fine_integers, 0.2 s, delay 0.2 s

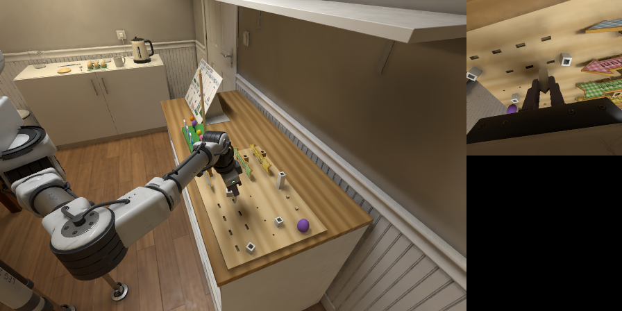R 762 -86 924, 26 0 -96, 0 100 0, 19. Base. Camera 561 -578 1498, 29 73 -62, 93 -37 1
76207,-8563,92399,37,28749,11,1887,0,0,0

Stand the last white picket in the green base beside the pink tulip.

74557,1340,94792,8,28733,-234,0,-1,3,0
